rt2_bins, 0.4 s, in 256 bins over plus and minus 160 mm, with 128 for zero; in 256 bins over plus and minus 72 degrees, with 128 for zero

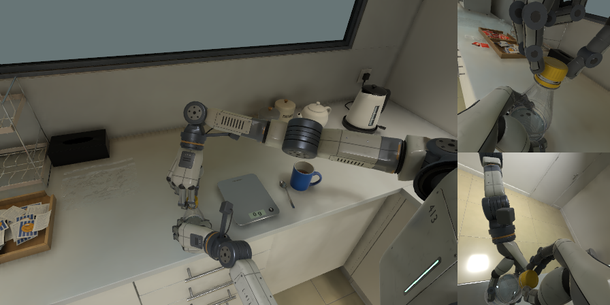R 554 -60 221, -1 0 -100, -17 98 0, 24, tips 15 27 124, 24 65 125, 6 66 125, -10 43 56, -22 42 51. L 561 -78 96, 35 -73 -59, -90 -44 1, 40, tips 15 -21 124, 20 -72 125, 4 -78 125, -13 -83 121, -28 -88 110. Camera 309 338 754, 28 -73 -63, -92 -39 5

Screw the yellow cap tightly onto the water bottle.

0 128 128 127 128 128 128 231 128 128 128 128 128 128 128 128 128 128 128 128 128 128 128 128 128 128 128 128 128 189 128 128 128 128 128 128 128 128 128 128 128 128 128 128 128
